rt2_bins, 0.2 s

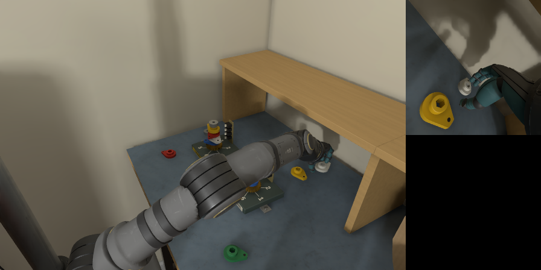R 707 95 32, 26 5 -96, 95 16 26, 43, tips 13 11 105, 20 67 105, 5 67 106. Base. Camera 125 -338 584, 35 76 -55, 89 -44 -4

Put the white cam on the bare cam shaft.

0 136 130 124 128 125 128 121 128 128 128 128 128 128 128 128 128 128 128 128
